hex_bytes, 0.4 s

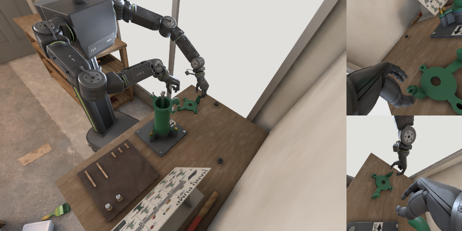R 48 636 700, 10 98 -15, 94 -5 33, 9, tips 13 23 104, 13 53 104, 6 36 62, -8 34 55, -18 33 50. L 233 752 820, 0 100 0, -50 0 86, 42, tips 13 -12 104, 20 -67 105, 5 -66 105, -8 -34 56, -18 -33 50. Base. Camera 839, 6 77 64, 100 -7 0

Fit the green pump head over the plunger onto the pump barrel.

9789E2BA081068762FC927F87BE80D7F78588138007FF8118008008008008008007F78008038008008007B8800800800800800800800800800800800800800800800800800800
